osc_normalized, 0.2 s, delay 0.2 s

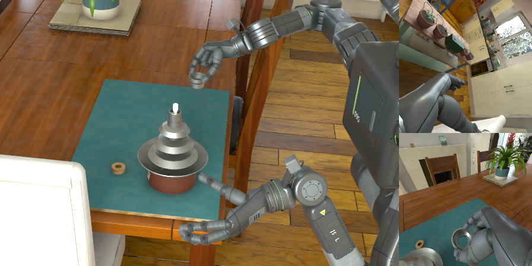R 419 -398 1036, 55 27 -79, 45 -90 0, 30, tips 15 14 124, 15 72 125, 6 45 63, -10 43 56, -22 42 51. L 520 288 1131, 90 -43 -1, -39 -83 40, 96, tips 15 12 123, 21 -106 124, 4 -106 125, -13 -107 122, -28 -104 102. Base. Camera 692 1267 1958, -14 -82 -55, -99 13 6

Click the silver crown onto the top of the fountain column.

[0.133, 0.250, 0.096, -0.002, 0.000, 0.115, 0.70, 0.000, 0.000, 0.000, 0.000, 0.000, 0.000, 0.000, 0.000, 0.000, 0.000, 0.000, 0.000, 0.000, 0.000, 0.000, 0.001, 0.002, -0.001, 0.000, 0.000, 0.000, -1.00, 0.000, 0.000, 0.000, 0.000, 0.000, 0.000, 0.000, 0.000, 0.000, 0.000, 0.000, 0.000, 0.000, 0.000, 0.000, 0.000, 0.000, 0.000]
